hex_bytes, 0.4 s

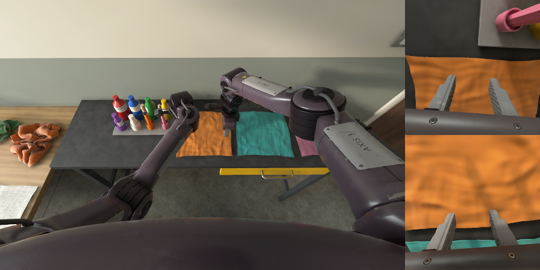R 108 685 467, 0 100 0, 0 0 100, 48. L -89 658 441, -8 99 11, 3 -10 99, 48. Base. Head 0 57. Camera 1568, 0 84 53, 100 0 0

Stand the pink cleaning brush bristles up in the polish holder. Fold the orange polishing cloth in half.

7FD8038168008008008F180883782E85A7CF76390D800800800800800
